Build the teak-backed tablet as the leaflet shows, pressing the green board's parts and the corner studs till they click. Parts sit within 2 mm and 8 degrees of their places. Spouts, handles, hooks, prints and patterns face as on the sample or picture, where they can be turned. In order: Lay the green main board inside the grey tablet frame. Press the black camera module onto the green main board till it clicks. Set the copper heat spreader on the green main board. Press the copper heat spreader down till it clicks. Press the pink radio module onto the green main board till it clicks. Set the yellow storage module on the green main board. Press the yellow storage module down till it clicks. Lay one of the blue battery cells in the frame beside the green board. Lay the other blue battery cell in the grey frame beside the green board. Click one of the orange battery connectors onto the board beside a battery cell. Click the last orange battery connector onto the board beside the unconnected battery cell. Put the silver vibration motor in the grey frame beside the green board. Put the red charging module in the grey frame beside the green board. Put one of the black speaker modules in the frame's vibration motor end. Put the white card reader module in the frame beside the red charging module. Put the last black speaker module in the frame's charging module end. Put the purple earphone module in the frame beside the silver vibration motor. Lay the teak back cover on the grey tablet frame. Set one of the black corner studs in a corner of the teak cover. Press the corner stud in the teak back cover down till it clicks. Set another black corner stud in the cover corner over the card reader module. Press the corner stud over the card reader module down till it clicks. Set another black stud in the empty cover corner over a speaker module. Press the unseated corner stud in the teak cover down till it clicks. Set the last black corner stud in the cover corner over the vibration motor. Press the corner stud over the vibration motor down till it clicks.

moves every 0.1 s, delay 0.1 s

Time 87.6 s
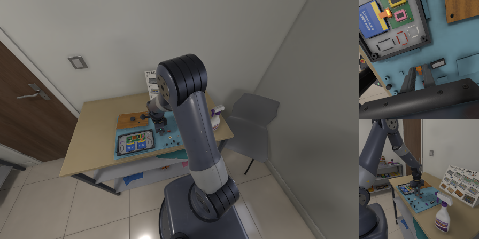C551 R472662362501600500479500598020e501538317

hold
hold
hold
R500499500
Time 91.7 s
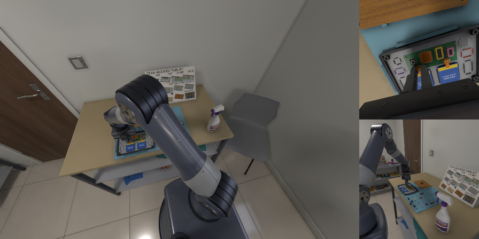C551 R427662347500600500597500525011e478547310

R501500500501500500507
hold
hold
R501499500
R501494500
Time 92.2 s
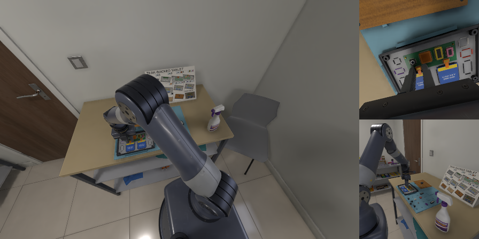C551 R428662347501600501597499525018e479547309

R502489500500500500504
R507485500500497500500
R514484501500492500500
R526485503500484500500
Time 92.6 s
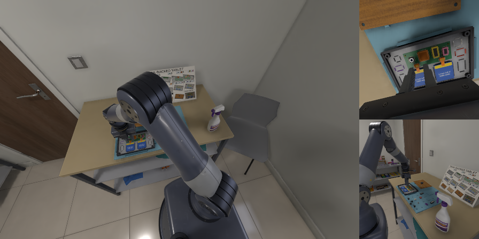C551 R429657347501600501596499528022e481545308

R538487505500477500500
R547491506500471500500
R552496507500467500500
R555499508500466499500
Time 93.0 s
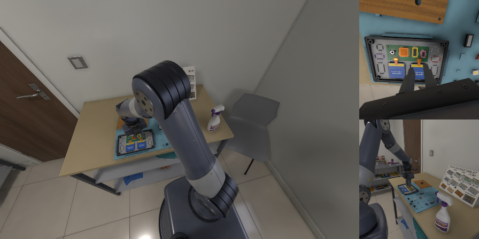C551 R446653349500600500579500561022e491538307

R556500508500465499500
R555501507500465500500
R556502507500465500500
R555503508500465499500
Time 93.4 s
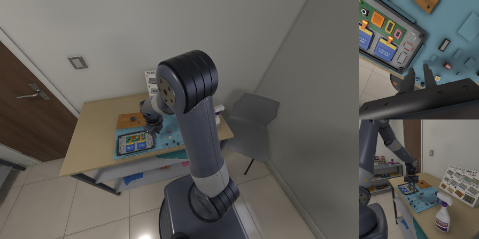C551 R473653353500600500532500595022e506531306

R554505508500466499500
R550505507500469499500
R543505505500473499500
R530504504500480499500
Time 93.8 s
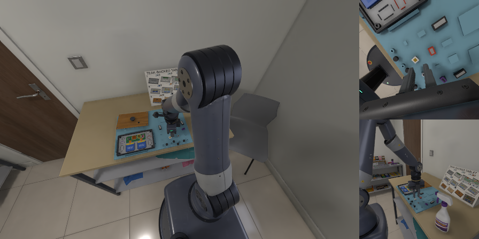C551 R494655355500600499487501599022e515530308

R518503503501488500500
R509502501500494500500
hold
hold
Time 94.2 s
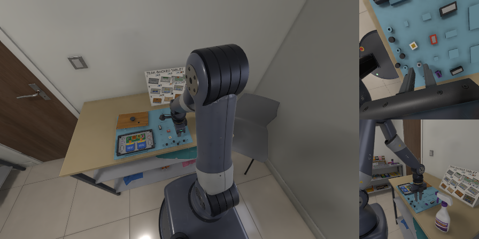C551 R499656356500600499475501597022e517530309

hold
R500504499
R500509499
R500511500501501500500
R500510500
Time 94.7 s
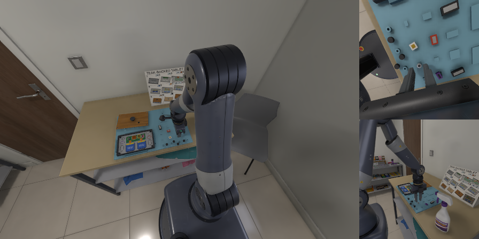C551 R499658356500600499475501597022e516531310

R500507500500500500500
R501505499
hold
hold
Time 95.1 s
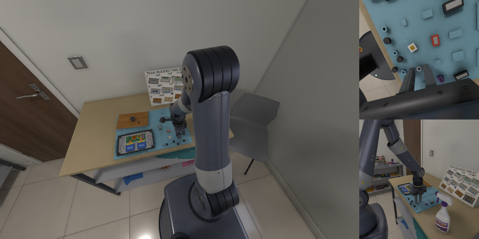C551 R499662356501600500476501597022e515532313

hold
R500500500500500500486
hold
hold
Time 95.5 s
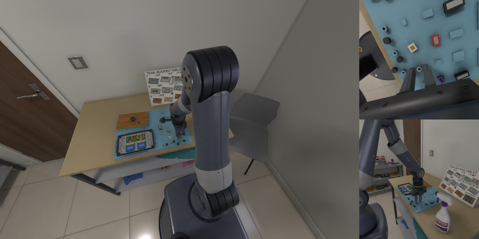C551 R499662356501600500476501597012e515532313

hold
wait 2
R501496500
R501491500
R497489499
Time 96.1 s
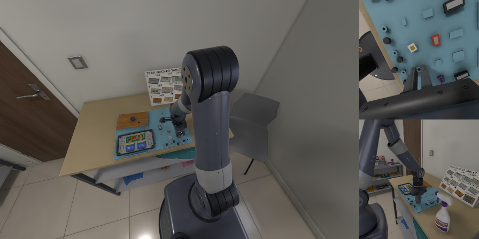C551 R499662356501600499476501597011e515532313

R492489499
R482490499
R470491498
R458493497
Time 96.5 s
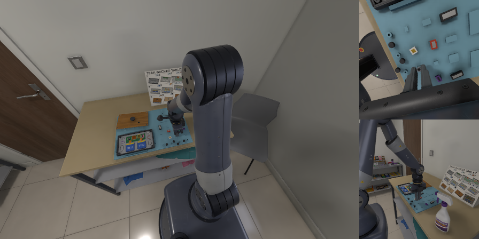C551 R495657356501600500476500597011e514531309

R450496496
R446499496
R446500497
R446499497
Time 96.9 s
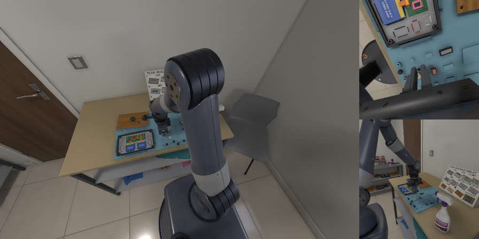C551 R474655355501600500476500597011e505533309

R447499497
R446500496
R447501496
R446502497
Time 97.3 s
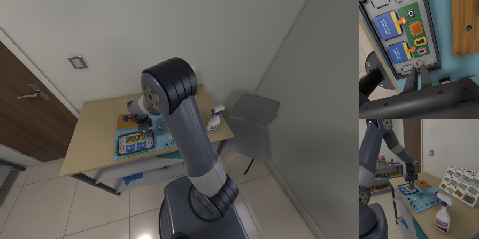C551 R448655353501600500476501597011e490540310

R446502497
R450502497
R455503497
R466503498
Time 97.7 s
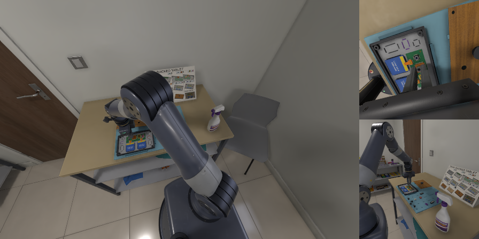C551 R427656352501600500476501597011e480547311

R477501498
R489500499
R496499499
hold
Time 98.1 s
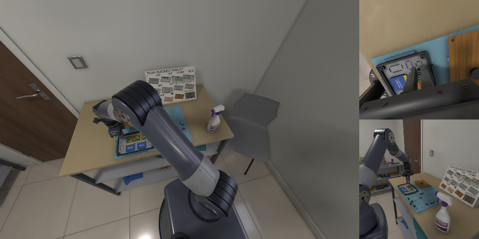C551 R416657352501600500476500597011e474552311

hold
R501500500
R501502500
R501506500
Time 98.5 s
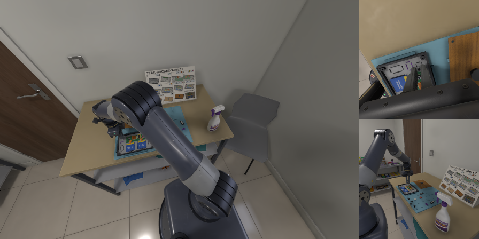C551 R416658352501600500476500597011e474552311

R502508500
R502509499
R501507499
R500505500
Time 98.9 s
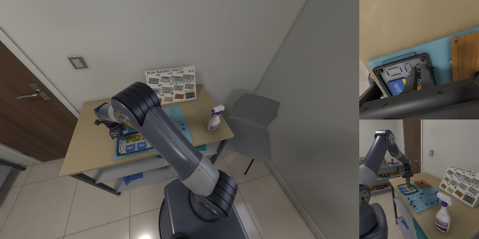C551 R416661352501600500476500597011e473554312

R500503500
hold
hold
R501501499500500500508
hold
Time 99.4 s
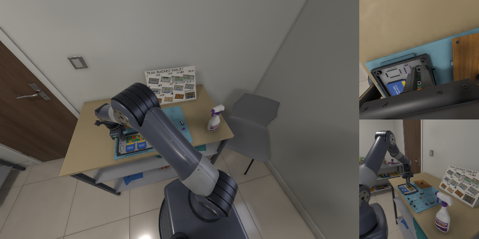C551 R416662352501600500476500597011e472554313

hold
hold
R501497500
R501492500
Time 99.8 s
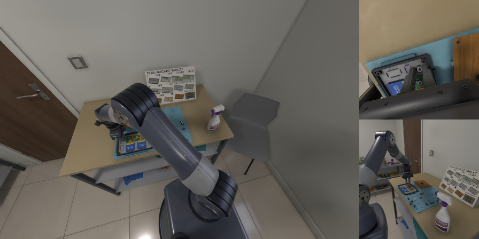C551 R416662352501600500476500597019e472554313

R504486501500500500506
R510483501
R519483503
R530484506
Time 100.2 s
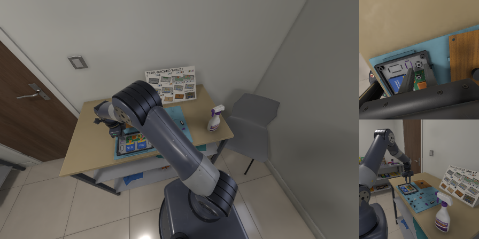C551 R418658352501600500476500597025e475552312

R540487508
R548493509500501500500
R551497510
R553499510
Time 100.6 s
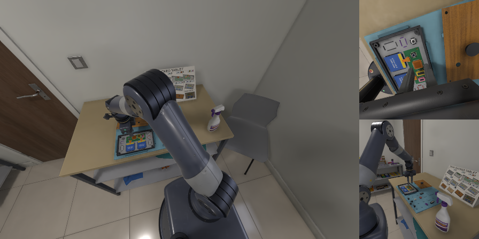C551 R433653355501600500476500597025e485543311

R553500510
R552501510
R552502510
R553504510
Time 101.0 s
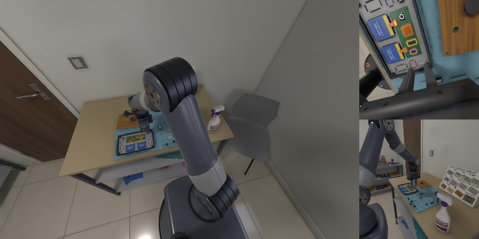C551 R456653360500600500477500597025e496538312

R550505510
R544505509501501500500
R535504506
R523502504
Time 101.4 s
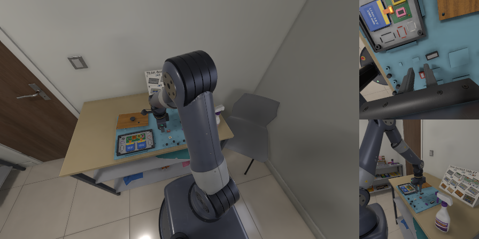C551 R477655364500600500477500597025e506535314

R512501502
R505501500
hold
hold
